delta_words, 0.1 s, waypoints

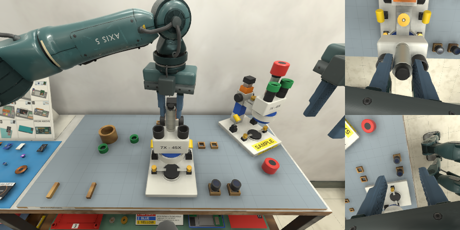R 281 180 217, -1 100 0, 4 0 -100, 50. L -4 237 322, 0 100 3, 98 1 -21, 32. Base. Head -2 38. Camera 1334, 0 61 79, 100 0 0

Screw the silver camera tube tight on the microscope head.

R right 0 L right 0 tipaway 0 open 6 B500500500 E498500
